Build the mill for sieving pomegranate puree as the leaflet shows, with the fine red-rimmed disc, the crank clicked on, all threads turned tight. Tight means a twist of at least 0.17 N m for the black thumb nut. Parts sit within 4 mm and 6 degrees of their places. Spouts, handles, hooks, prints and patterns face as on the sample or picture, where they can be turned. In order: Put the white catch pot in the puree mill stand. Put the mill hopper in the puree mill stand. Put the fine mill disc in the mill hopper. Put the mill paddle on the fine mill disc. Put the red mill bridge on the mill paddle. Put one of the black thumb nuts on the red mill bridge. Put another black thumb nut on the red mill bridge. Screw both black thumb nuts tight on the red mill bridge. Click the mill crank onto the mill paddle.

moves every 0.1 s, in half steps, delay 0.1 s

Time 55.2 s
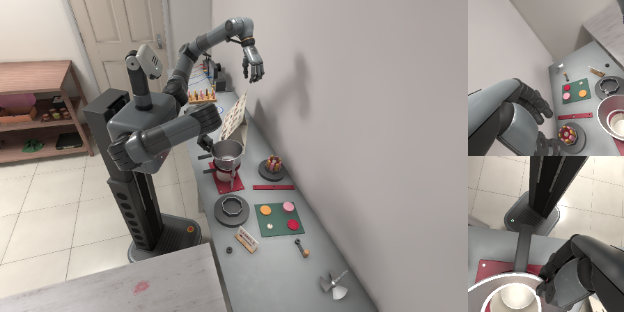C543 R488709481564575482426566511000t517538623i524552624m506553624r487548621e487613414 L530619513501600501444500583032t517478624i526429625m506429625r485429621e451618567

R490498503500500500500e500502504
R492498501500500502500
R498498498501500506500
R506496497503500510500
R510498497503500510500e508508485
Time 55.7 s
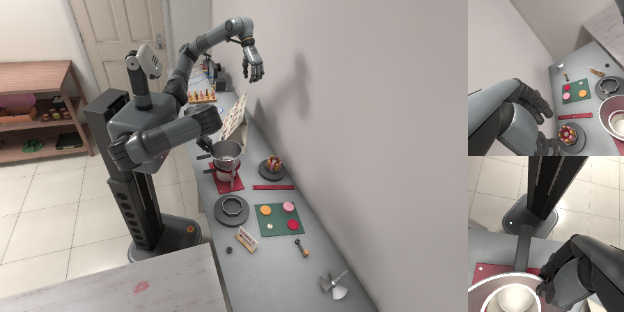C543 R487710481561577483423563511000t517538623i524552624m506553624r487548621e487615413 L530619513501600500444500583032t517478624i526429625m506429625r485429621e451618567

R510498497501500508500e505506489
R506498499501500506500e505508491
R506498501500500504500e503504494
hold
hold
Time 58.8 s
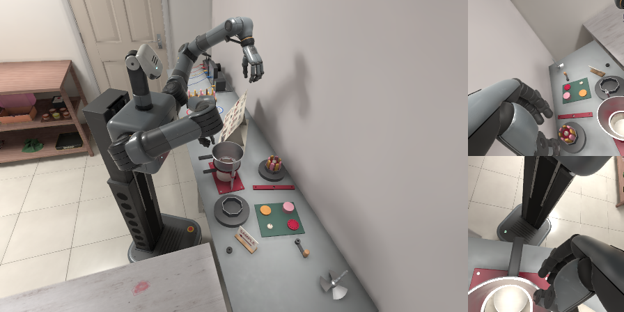C543 R486699482555582484418557511018t517530623i525564624m506564624r486564621e488612409 L530619514501600501443500582032t517478624i526429625m506429625r485429621e450617567

R502500502 L501502504 B513501549
R501500504 L501502506 B516501560
B517501567
B518501570
B519501572
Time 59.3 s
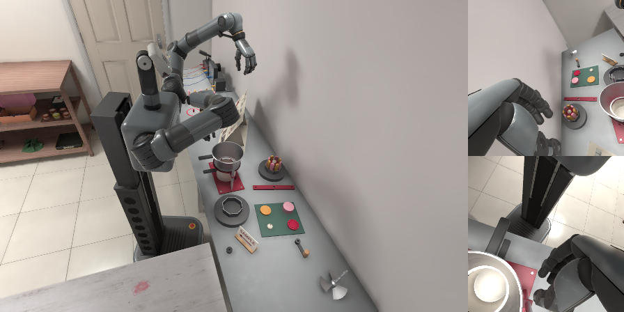C543 R486699497557582496418556494018t517530623i525564624m506564624r486564621e502612424 L522619537500600501427500569032t517478624i526429625m506429625r485429621e434618571

L498498499 B519501571
B518501568
B516501561
B513501550
B509501536
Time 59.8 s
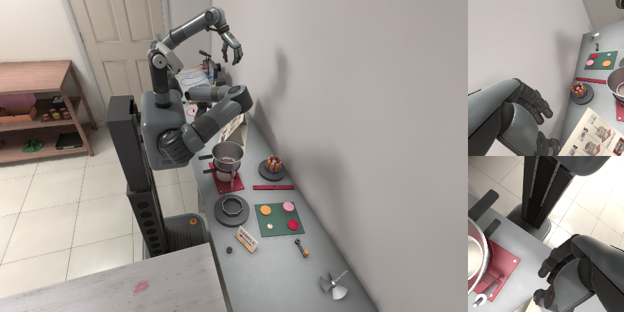C543 R481699514556582510422556473018t517530623i525564624m506564624r486564621e515612447 L506619562500600501412500548032t517478624i526429625m506429625r485429621e412618573

L499498494 B506500522
L500498493 B503500509
L503498492
R502500497
hold
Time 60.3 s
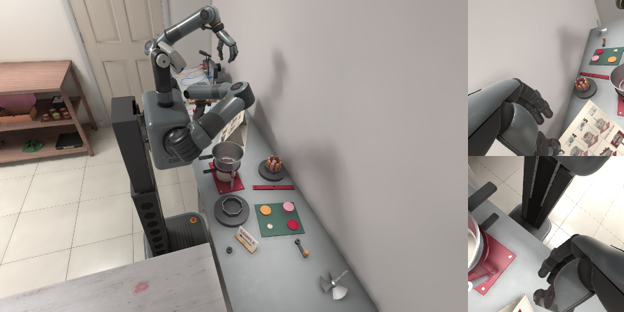C543 R479699517555582514424557469018t517530623i525564624m506564624r486564621e518612455 L501619566500600501410500543032t517478624i526429625m506429625r485429621e405617572

L499500502
hold
hold
hold
R498500483
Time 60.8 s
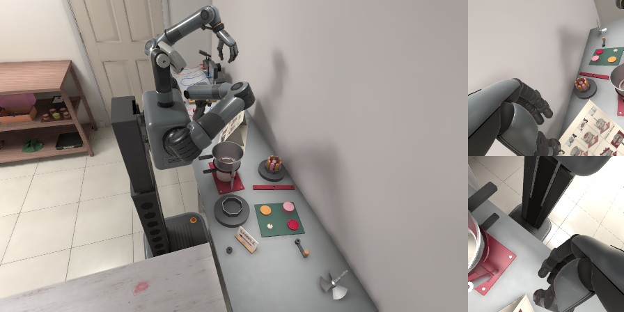C543 R479699517555582514424557469018t517530623i525564624m506564624r486564621e518612455 L501619566500600501410500543032t517478624i526429625m506429625r485429621e405617572

R495500464
R493500440
R490500420
R489498414e518474456
R493498442
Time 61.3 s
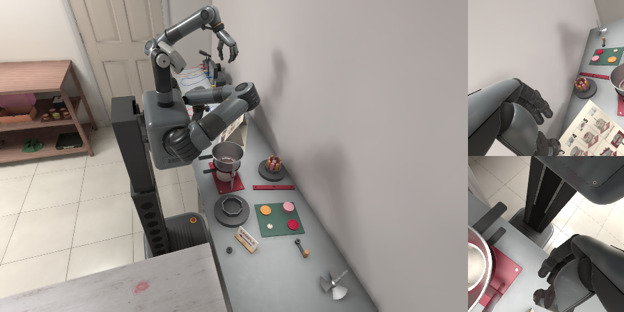C543 R477699502555582514424557469018t517530623i525564624m506564624r486564621e522609448 L501619566500600501410500543032t517478624i526429625m506429625r485429621e405617572

R498500479
hold
hold
hold
hold
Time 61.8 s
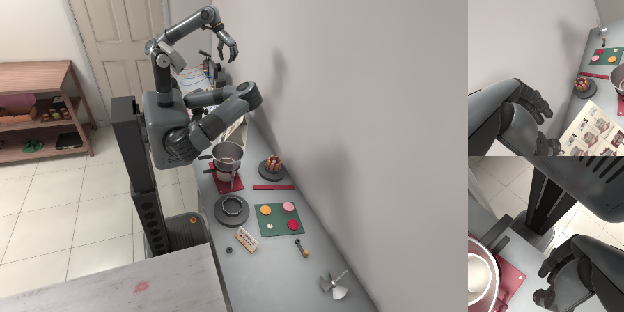C543 R477699498555582514424557469018t517530623i525564624m506564624r486564621e523607444 L501619567500600501410500543032t517478624i526429625m506429625r485429621e405617572

hold
L502500497502500501500
L506504499503500502500
L510506500503500502500
L514506498505500504500
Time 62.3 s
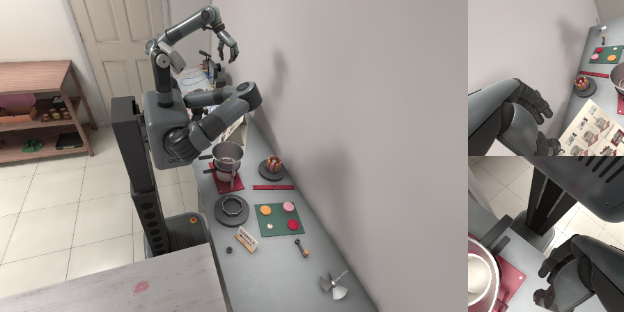C543 R477699497555582514424557469018t517530623i525564624m506564624r486564621e523607444 L502619566499600502410498543032t517478624i526429625m506429625r485429621e406617572

L516508495508500503500
L518510493508502503500
L520514493506502505500
L525516494508502506500
L528520493509502504500
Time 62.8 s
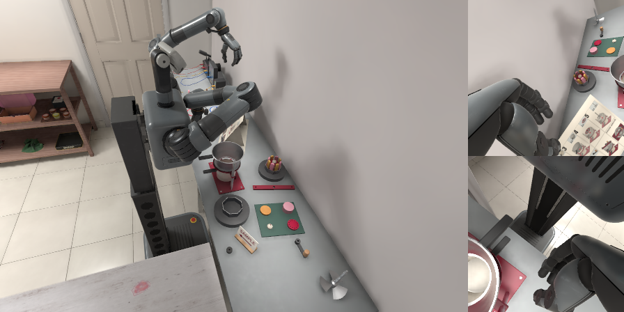C543 R477699497555582514424557469018t517530623i525564624m506564624r486564621e523607444 L507623565495600508411492544032t517478624i526429625m506429625r485429621e411616574

L529522492508502503500e524502511
L527524490508504503500e529510512
L530530490505504504500e532516514
L532532491503502502500e532518514
L530532493502502501500e529524515
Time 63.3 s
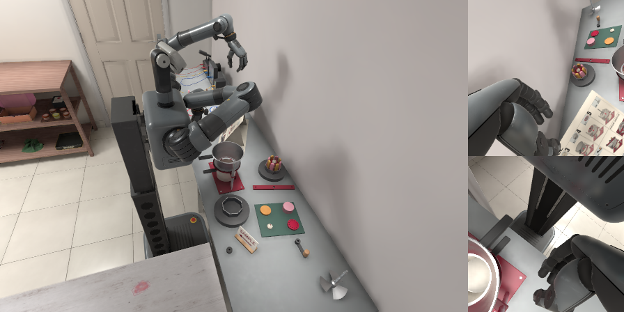C543 R477699497555582514424557469018t517530623i525564624m506564624r486564621e523607444 L515629563492599515412486546032t517478624i526429625m506429625r485429621e419617576

L528534493e529530515
L524536495e525536514
L521538498497500498500e522544514
L519540504495498496500e515550514
L514540511494494495500e509554512
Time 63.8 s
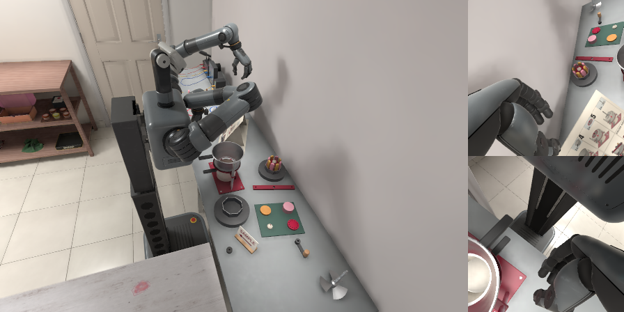C543 R477699497555582514424557469018t517530623i525564624m506564624r486564621e523607444 L522639562493599513412487546032t517478624i526429625m506429625r485429621e426627580

L508538519492492494500e503560510
L502540527489490494500e492562507
L496540535489486494500e485564504
Re500500500 L489540542489482494500e480566500
L480540550489478494500e471564495
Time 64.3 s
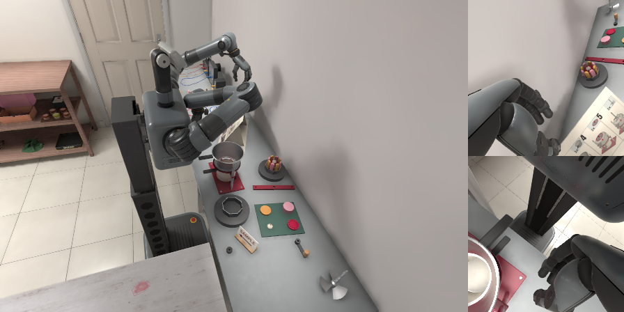C543 R477699497555582514424556469018t517530623i525564624m506564624r486564621e523607444 L523650569497600504407496537032t517478624i526429625m506429625r485429621e426643582

L472538557489476494500e466560492
L462538564491472496500e457556487
L453538569492470497500e452552484
L443538572494468498500e447546480
L435536573496466499500e442540477
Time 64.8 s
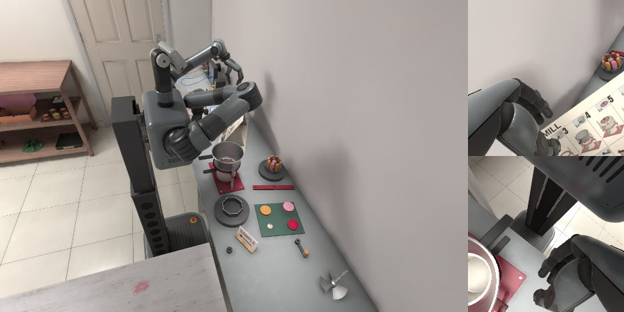C543 R477699497555582514424556469018t517530623i525564624m506564624r486564621e523607444 L512661587503600494401504512032t517478624i526429625m506429625r485429621e415660580

L426532575497466500500e442532474
L420530573497466500500e442524471
L415526569499466502500e439518469
L413522562502468504500e443512469
L412518556502470504500e450510470
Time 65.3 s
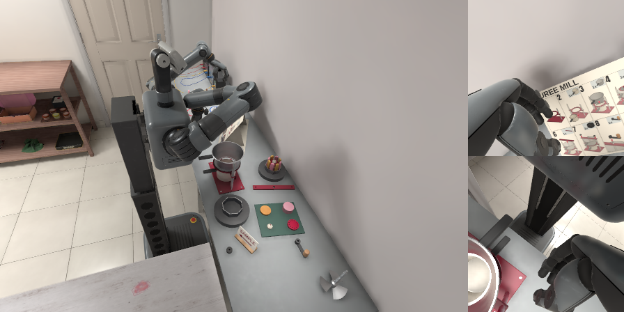C543 R477699497555582514424556469018t517530623i525564624m506564624r486564621e523607444 L490669607506600493402504479032t517478624i526429625m506429625r485429621e399669572

L414514550504470505500e455506471
L418510546504472505500e455500471
L424506538504476505500e458494473
L430502530504478505500e464494475
L439500524504482505500e470492480
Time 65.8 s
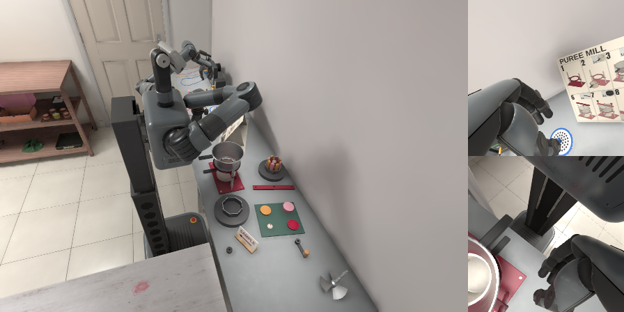C543 R477699497555582514424556469018t517530623i525564624m506564624r486564621e523607444 L467672619503600497411501454032t517478624i526429625m506429625r485429621e386670563

L448500519504486505500e476494482
L461498515504488505500e482496487
L473498509503492502500e487498490
L485500504502496501500
hold
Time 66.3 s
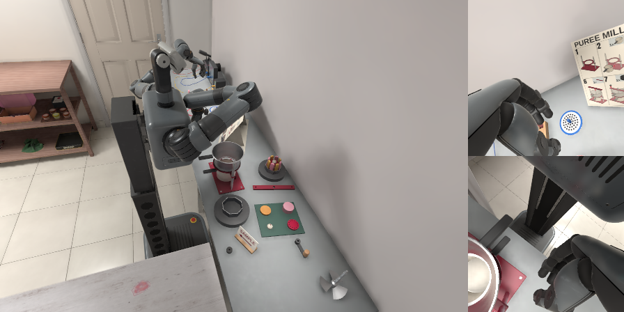C543 R477699497555582514424557469018t517530623i525564624m506564624r486564621e523607444 L455672624500600500417500444032t517478624i526429625m506429625r485429621e379669559

L500500500
hold
hold
R513494492500506503500 L498516503t500496500i500503500m500503500r500503500
R529488482499514504500 L494538508i500502500m500501500r500504500
R549482472498524509500 L488562513t501487497i499507498m500504499r500504500
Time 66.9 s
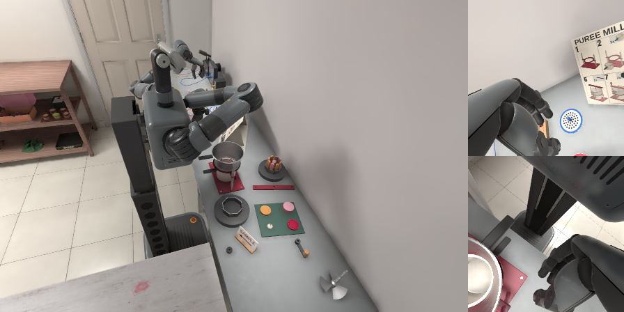C543 R479698496555583512422556471018t517530623i525564624m506564624r486564621e524607443 L454675625500600500417500444029t517476624i526431625m506430625r485430621e379670558

R564476465499532512500 L484580518t500498500i500502500m500501500
R569474459500534513500e533496410 L483590520t501490498i500506499m500504499
R567474458499534512500e526494406 L483592520t500504501i500499501m500501500
R564478455499534512500e518500406 L480592520t500496499i500503499m500502499
R563480453502534511500e513504400 L480592520500498500500t499506501i500497500m500500501
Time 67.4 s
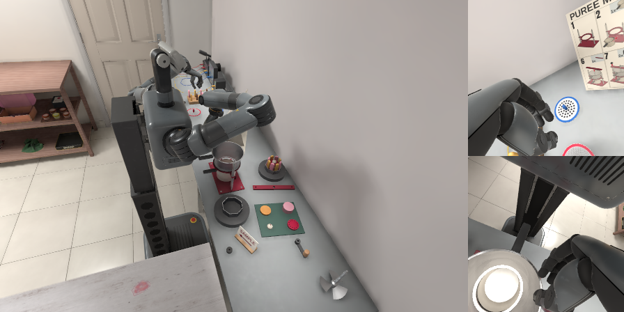C543 R496692485546589496411546496018t517530623i525564624m506564624r486564621e533606421 L450698630500600500417500444018t517469623i525435624m506434624r486433621e377677552

R561482449502534511500e506506399 L483590520
R559486445502534511500e499508399 L483590520502500501500i500497501
R557488441504534511500e489510399 L483592520
R557488441504534511500e480510400 L482592521
R555488441504534511500 L481590518
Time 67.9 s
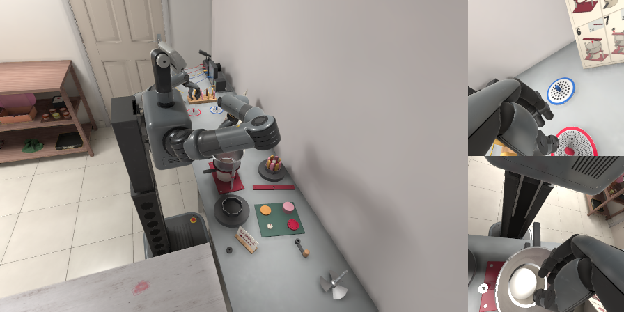C543 R512688470533593486410536527018t517530623i525564624m506564624r486564621e534609393 L445723635499600500418499443023t516473623i525433625m506434625r486433621e378683548

R555488441504534511500 L484584518
R553488437504534511500 L492562511
R549490435506532509500 L496540502
R545492431507532508500 L498518499
R539492429507534508500e440510427
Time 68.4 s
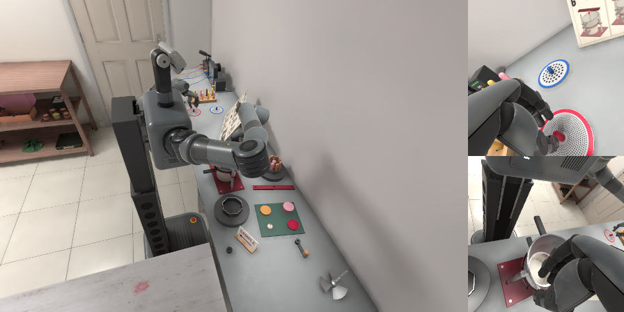C543 R526685453518597483421524556018t517530623i525564624m506564624r486564621e524613367 L441741638499600500418499443023t516473623i525433625m506434625r486433621e382688547

R535492427507534508500e433508432
R534492425507534508500 L499500502
R529494425510534507500
R528494423511534506500
R525494421509532504500
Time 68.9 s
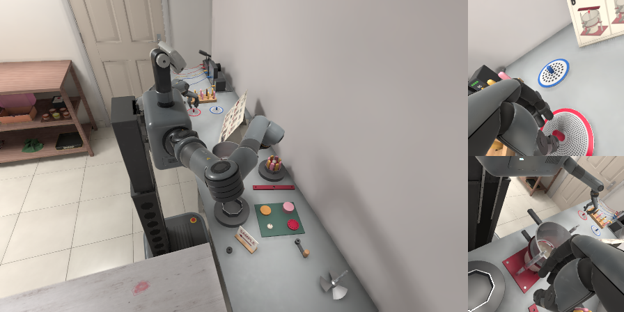C543 R534683432506599488442513580018t517530623i525564624m506564624r486564621e505617348 L441741638499600500418499443023t516473623i525433625m506434625r486433621e382688547

R522494421509532504500
R519494422509534504500
R518496423509532504500 L500500500
R514496438508526503500
R511498456506518502500
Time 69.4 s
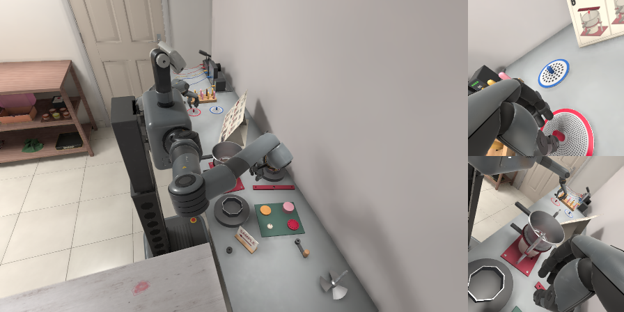C543 R540682411500600497469503595018t517530623i525564624m506564624r486564621e483621339 L441741638499600500418499443023t516473623i525433625m506434625r486433621e382688547

R506498479503510500500
hold
R502500501
hold
L500502500
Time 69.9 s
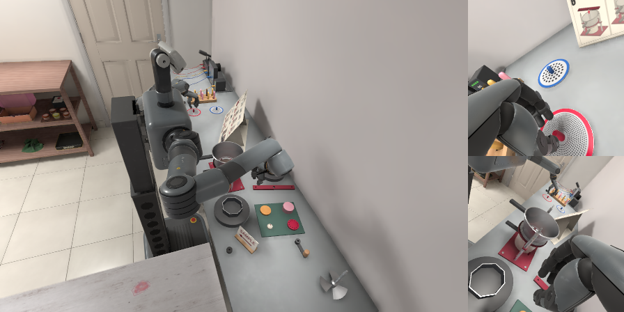C543 R541682407500600499475501597018t517530623i525564624m506564624r486564621e477622338 L441741638499600500418499443023t516473623i525433625m506434625r486433621e382688547

L499508502
L496518502
L497528500
L500534500
L500528500
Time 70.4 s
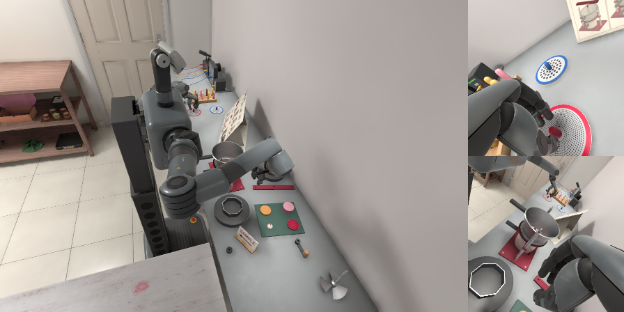C543 R541682407500600499475501597018t517530623i525564624m506564624r486564621e477622338 L441745639499600500418499443023t516473623i525433625m506434625r486433621e383689547

L500518500
L500508500
hold
L500500500
Lt501498500i500503500m500504500r500502500
Lt501495500i500505500m500506500r500505500
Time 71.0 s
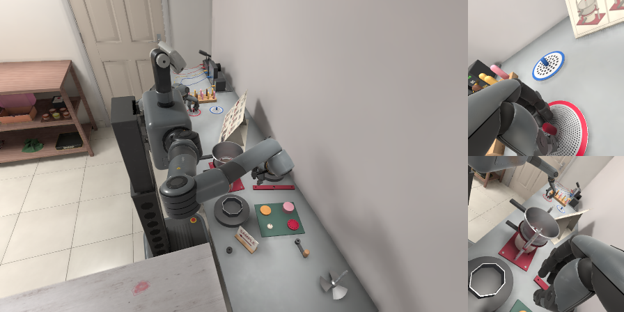C543 R541682407500600499475501597018t517530623i525564624m506564624r486564621e477622338 L441749639499600500418499443023t516473623i525433625m506434625r486433621e384691547

L500500500i500505500m500506500
Lt500496500i500505500m500506499r500505500
Lt500497500i500505500m500506499r500505500
Lt500497500i499505500m500505500r500505500
Lt500496500i499506500m500505500r500505500
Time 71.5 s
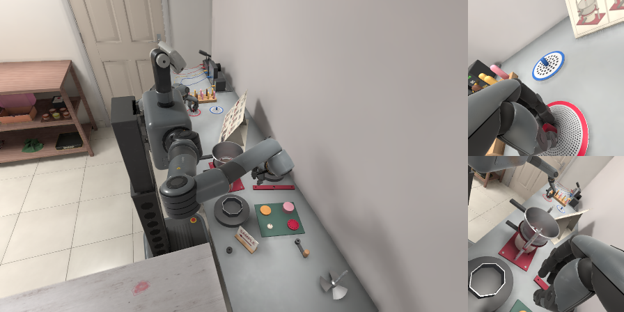C543 R541682407500600499475501597018t517530623i525564624m506564624r486564621e477622338 L441749639499600500418499443009t517467623i525441625m506443624r486441621e384691547

Lt500501500i500504500m500499500r500505500
Lt500493498i500504498m500501499r501506500
L500502500499500502500t501485495i499507497m500503498
L500500500t502482494i499508496m500505498
L500494500t502488496i499507497m500504498
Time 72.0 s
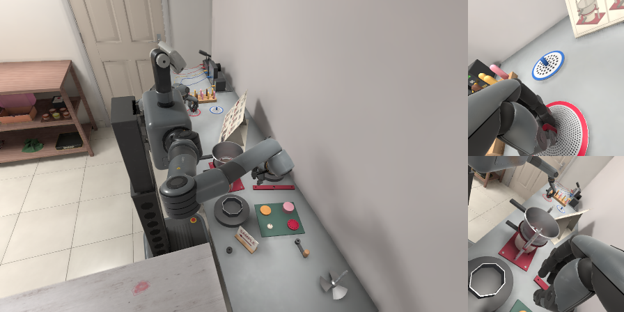C543 R541682407500600499475501597018t517530623i525564624m506564624r486564621e477622338 L441749639499600500418499443005t516466623i524443625m506444624r487448621e384691547

L500488500t502488496i499508497m500505498r500501500
L500476500
L500466500
L501466498
L500474500t502486496i499509497
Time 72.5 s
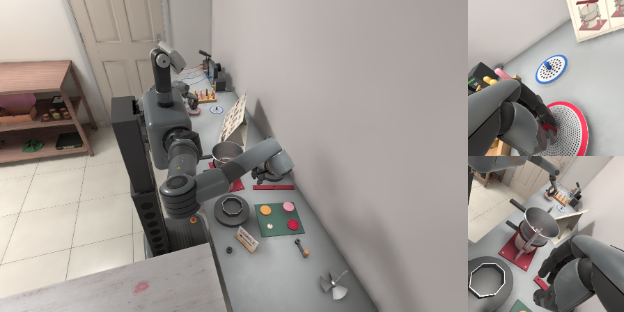C543 R541682407500600499475501597018t517530623i525564624m506564624r486564621e477622338 L441744639499600500418499443005t517465623i524443625m506444625r487450621e383689547

L500486500t503484495i499510496m500506497
Lt503482494i499511496
Lt503483494m500507497
hold
L501496498i499512495
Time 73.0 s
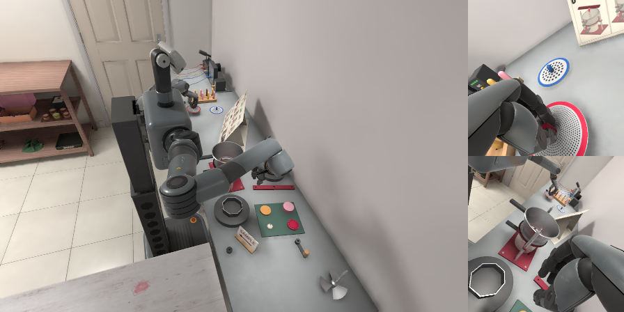C543 R541682407500600499475501597018t517530623i525564624m506564624r486564621e477622338 L441741639499600500418499443004t517464623i524443625m506444625r487450621e382688548

L515488496500506500500
L535476494500514500500
L558462489500522500500
L574452485500528500500
L582446484501530498500
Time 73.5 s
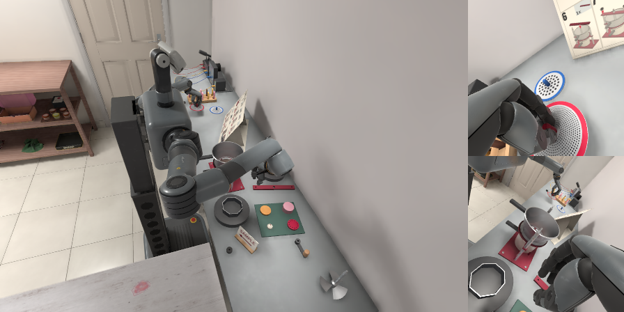C543 R541682407500600499475501597018t517530623i525564624m506564624r486564621e477622338 L450735637499600500411499454004t517465623i524443625m506445625r487450621e384687551

L580446483501530498500
L576446479500530500500
L573446473500530500500
L567448461498530499500
L560448450498530499500
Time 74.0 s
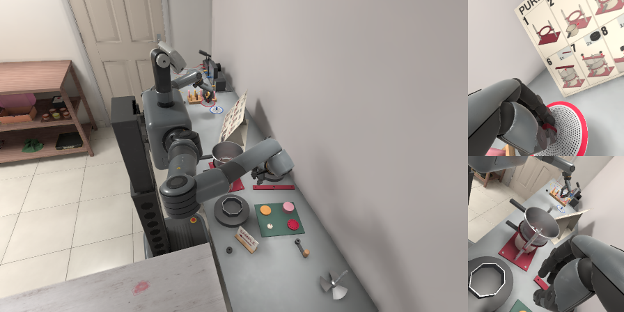C543 R541682407500600499475501597018t517530623i525564624m506564624r486564621e477622338 L472721631499600501402499481004t517465623i524443625m506445625r487450621e392682561

L555450441500530500500e511482518
L551450436501532498500e510482517
L548450433498532499500
L549450432498530499500
L549452432500530500500
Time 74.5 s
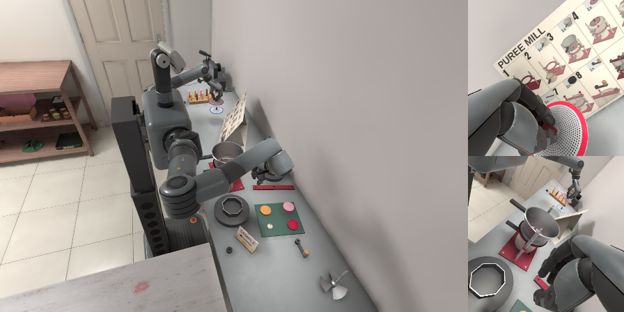C543 R541682407500600499475501597018t517530623i525564624m506564624r486564621e477622338 L487707614500600500401500511004t517465623i524443625m506445625r487450621e395678566

L547452431500530500500
L543454427498530499500
L536456422498530499500
L529458419498530499500
L526460416498530499500
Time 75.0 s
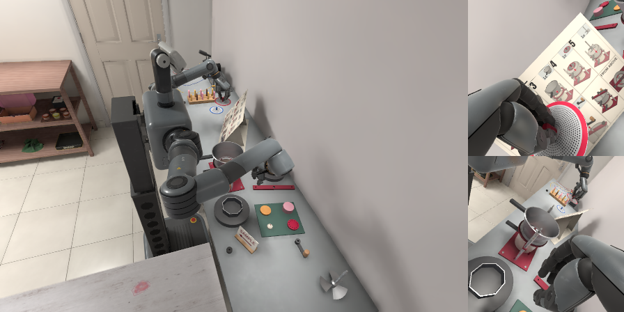C543 R541682407500600499475501597018t517530623i525564624m506564624r486564621e477622338 L499695594500600501408500539004t517465623i524443625m506445625r487450621e402675571

L524462415498530499500e519484514
L522462414500530500500
L519466412498530499500
L518468410498530499500
L516470409498530499500
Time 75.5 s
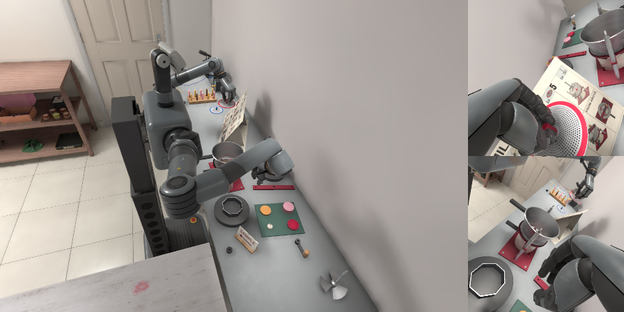C543 R541682407500600499475501597018t517530623i525564624m506564624r486564621e477622338 L506685570501600500423501564004t517465623i524443625m506445625r487450621e407671575

L513472407498532499500
L511476406498530499500
L511480406497530500500
L508486406497530500500
L508490406498530499500
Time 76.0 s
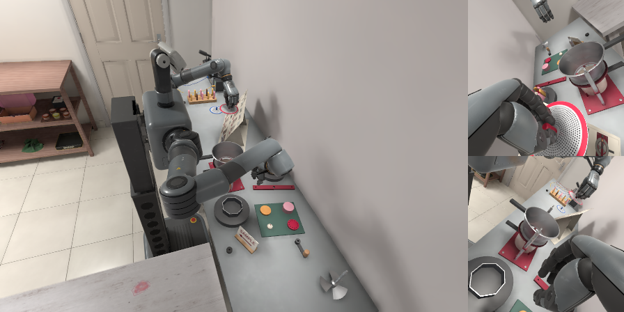C543 R541682407500600498475501597018t517530623i525564624m506564624r486564621e477622338 L509678544501600499445502583004t517465623i524443625m506445625r487450621e418667578

L505496404498530499500
L504500402498530499500
L504508402498530499500
L502512404498530499500
L501516406498530499500
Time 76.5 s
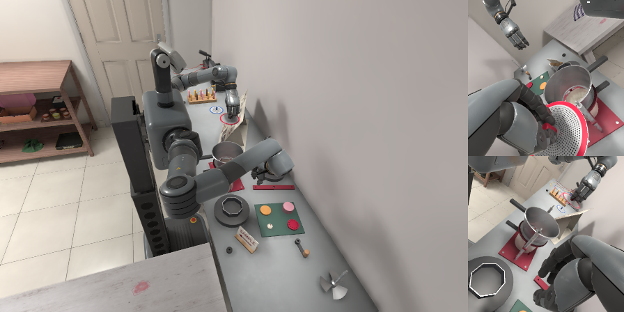C543 R541682407500600498475501597018t517530623i525564624m506564624r486564621e477622338 L511678518501600498471502596004t517465623i524443625m506445625r487450621e433666580

L501518406498530499500
L500518404497530500500
L500518404498530499500
L500526410498530499500
L499538419498530499500
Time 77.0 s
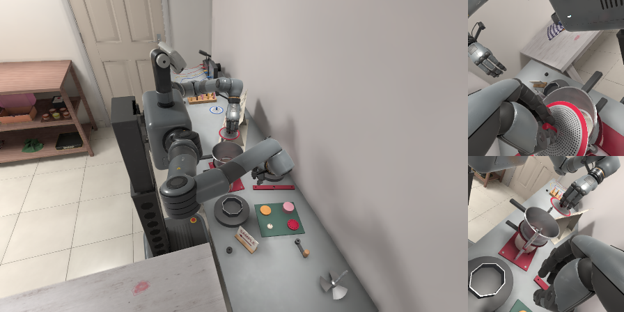C543 R541682407500600498475501597018t517530623i525564624m506564624r486564621e477622338 L511684491501600497500503600004t517465623i524443625m506445625r487450621e454671575

L496556432498528499500
L497570448497522500500
L499584469497514500500
L500590487498506499500
L500584497
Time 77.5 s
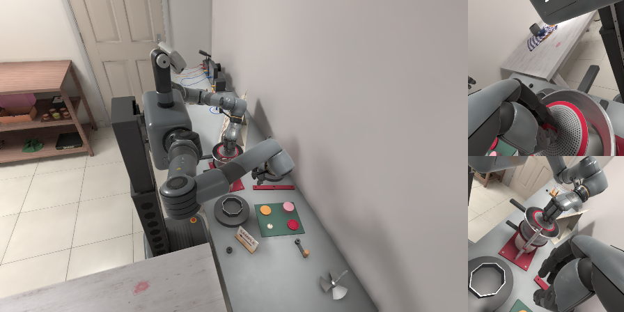C543 R541682407500600499475501597018t517530623i525564624m506564624r486564621e477622338 L510703477499600496520504598004t517465623i524443625m506445625r487450621e464679566

L499574502
L499554502
L500534500
L500516500
L500506500500502500500
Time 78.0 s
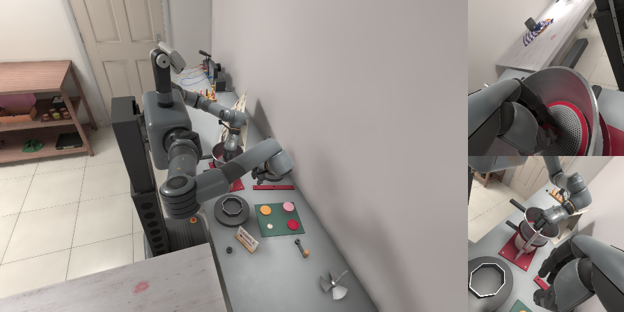C543 R541682407500600499475501597018t517530623i525564624m506564624r486564621e477622338 L510718477500600496520504598004t517465623i524443625m506445625r487450621e459685565

hold
hold
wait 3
L498500499501500498500
L498504499
L499508502501500498500
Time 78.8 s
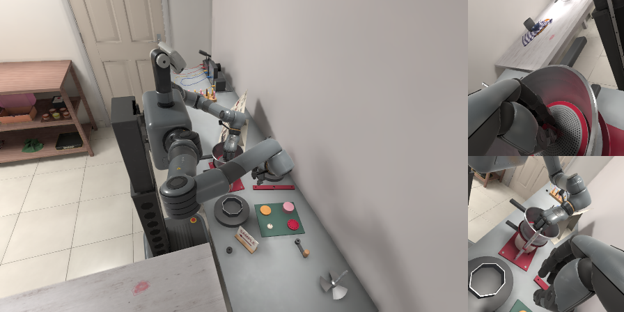C543 R541682407500600499475501597018t517530623i525564624m506564624r486564621e477622338 L510719476500600496521503598004t517465623i524443625m506445625r487450621e459685565

L499510502
L498510499501500498500
L498510499
L500510500
L500510500
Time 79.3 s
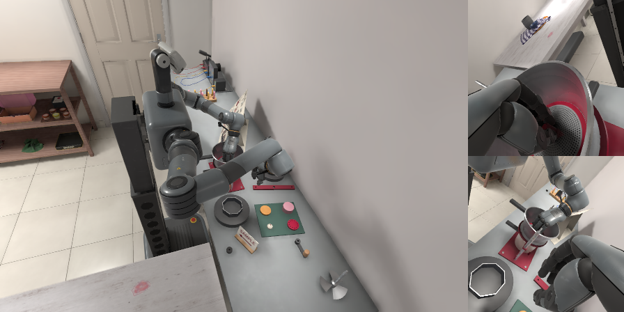C543 R541682407500600499475501597018t517530623i525564624m506564624r486564621e477622338 L510721476502600497521502598004t517465623i524443625m506445625r487450621e458686565

L500508500t504483494i499511496m500507496
L500504500
hold
hold
Lt501491497i500506498m500503498
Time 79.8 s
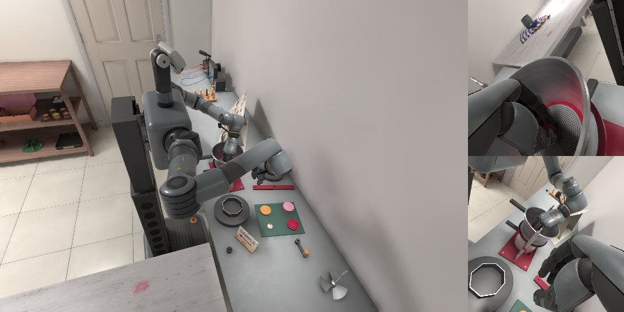C543 R541682407500600499475501597018t517530623i525564624m506564624r486564621e477622338 L510723476502600497521502598004t518465623i524443625m506445624r487450621e458687564

Lt499500500i500501500m500500501
Lt500501500i500499500m500499500r500499500
Lt500501500i500498500m500498500r500498500
Lt500501499i500498499m500498499r500497500
Lt500502500i500497500m500497500r500496500
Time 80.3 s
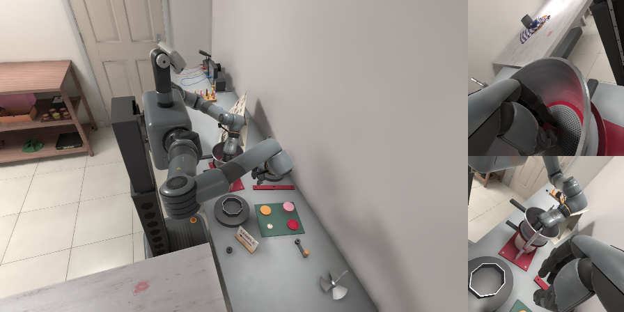C543 R541682407500600499475501597018t517530623i525564624m506564624r486564621e477622338 L510723476502600497521502598008t518467623i525441625m506443624r487449621e458687564

Lt500507500i501493500m500491500r499489500
Lt500505500r499489500
Lt499503500i500496500m500495500r499490500
Li500499500
L500496500
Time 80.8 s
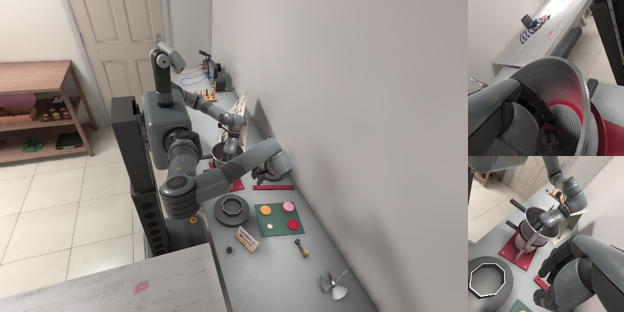C543 R541682407500600499475501597018t517530623i525564624m506564624r486564621e477622338 L510723476502600497521502598021t517472623i525434625m506434624r486436621e458687564

L500488500
L499470502
L499446502
L500426500
L500414500
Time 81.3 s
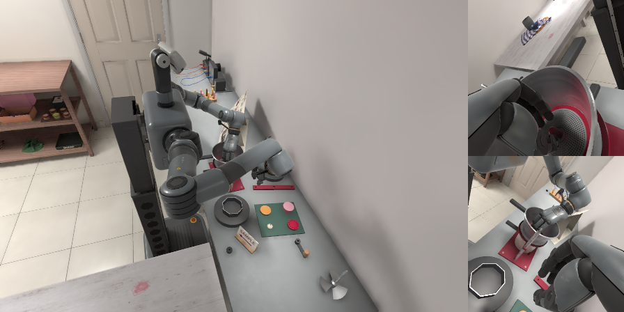C543 R541682407500600499475501597018t517530623i525564624m506564624r486564621e477622338 L510716477502600497521502598022t517472623i525434625m506434624r486434621e459685565

L499424502
L499444502
L500466500
L500484500
hold
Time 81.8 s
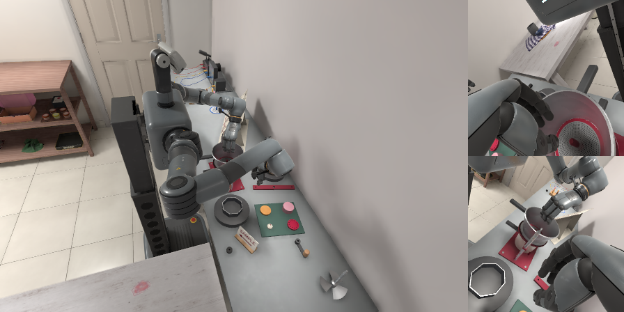C543 R541682407500600499475501597018t517530623i525564624m506564624r486564621e477622338 L510699477502600497521502598022t517472623i525434625m506434624r486434621e465679566

hold
hold
hold
R505498496497502500500
R514496491493504500500
R522496487488506499500
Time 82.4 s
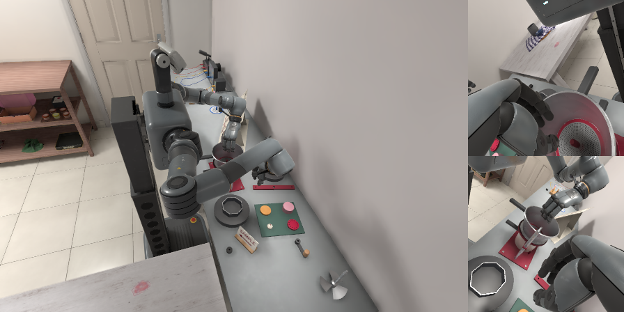C543 R542681406500600497476503597018t517530623i525564624m506564624r486564621e477622338 L510698477502600497521502598022t517472623i525434625m506434624r486434621e465678566

R533494483482510497500
R543490480479514494500
R551486479478518493500e527480510
R558482479476520492500e533480513
R566480482476522489500e539490512
